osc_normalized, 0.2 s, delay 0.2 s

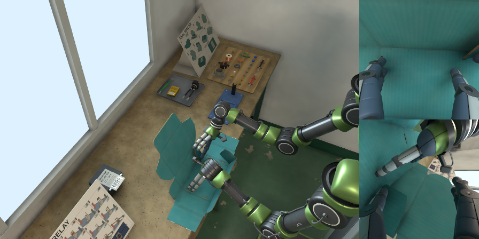R 638 -44 904, 12 92 -37, 5 37 93, 126, tips 0 -75 145, 12 75 147, -12 74 147. L 601 36 819, 38 3 -92, 0 -100 -3, 126, tips 0 75 145, 12 -74 147, -12 -74 147. Base. Camera 249 865 2243, 32 -58 -75, -88 -48 0

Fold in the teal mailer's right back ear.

[-0.108, -0.236, -0.004, 0.000, 0.000, 0.000, -1.00, 0.000, -0.006, 0.001, 0.000, 0.000, 0.000, 0.000, 0.000, 0.000, -0.003, -0.001, 0.002, 0.000, 0.000, 0.000, -0.86, 0.000, 0.000, 0.000, 0.000, 0.000, 0.000, 0.000, 0.000, 0.000, 0.000, 0.000, 0.000]
